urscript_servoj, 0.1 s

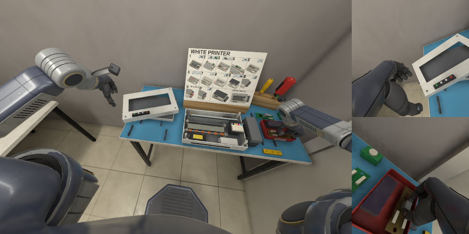R joints 57 86 -115 64 59 -74 109, 516 -534 848, 0 0 -100, 2 -100 0, 7, tips 17 30 124, 17 60 126, 6 45 63, -10 43 56, -22 42 51. L joints 81 91 -71 118 68 -84 59, 441 335 1072, 4 -4 -100, -92 -38 -2, 68, tips 15 -5 124, 21 -88 126, 3 -88 126, -12 -88 122, -27 -90 109. Torso joints 576. Base. Camera 106 11 1429, 59 9 -80, 15 -99 0
servoj([0.9952, 1.4927, -2.0018, 1.1157, 1.0250, -1.2904, 1.8993]) # right
rq_move(235) # right
set_thumb([0.017, 0.030, 0.124]) # right
set_index([0.017, 0.060, 0.126]) # right
set_middle([0.006, 0.045, 0.063]) # right
set_ring([-0.010, 0.043, 0.056]) # right
set_little([-0.022, 0.042, 0.051]) # right
servoj([1.4177, 1.5864, -1.2336, 2.0667, 1.1925, -1.4713, 1.0291]) # left
rq_move(75) # left
set_thumb([0.015, -0.005, 0.124]) # left
set_index([0.021, -0.088, 0.126]) # left
set_middle([0.003, -0.088, 0.126]) # left
set_ring([-0.012, -0.088, 0.122]) # left
set_little([-0.027, -0.090, 0.109]) # left
set_torso([0.576])
set_base([0.000, 0.000, 0.0000])

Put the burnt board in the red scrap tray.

servoj([0.9811, 1.4455, -2.0220, 1.0785, 0.9954, -1.2560, 1.9176]) # right
rq_move(255) # right
set_thumb([0.018, 0.044, 0.120]) # right
set_index([0.018, 0.045, 0.121]) # right
set_ring([-0.011, 0.043, 0.056]) # right
servoj([1.4219, 1.5740, -1.2515, 2.0740, 1.1742, -1.4608, 1.0328]) # left
rq_move(74) # left
set_middle([0.004, -0.088, 0.126]) # left
set_ring([-0.012, -0.089, 0.122]) # left
set_little([-0.028, -0.091, 0.109]) # left
set_torso([0.582])
